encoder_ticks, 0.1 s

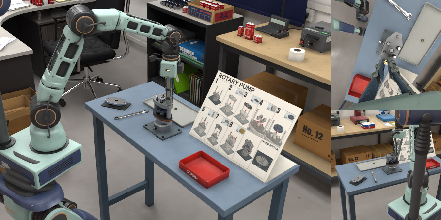R joints 36 21 7 90 -2 69 -143, 461 -253 171, 0 1 -100, 91 41 0, 12. Torso joints 286. Base. Camera -782 -1147 981, 70 52 -49, 60 -80 2
2454,2289,2124,3070,2024,2838,422,12,286,0,0,2048

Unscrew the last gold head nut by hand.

2434,2287,2097,3071,2035,2836,567,27,286,0,0,2048
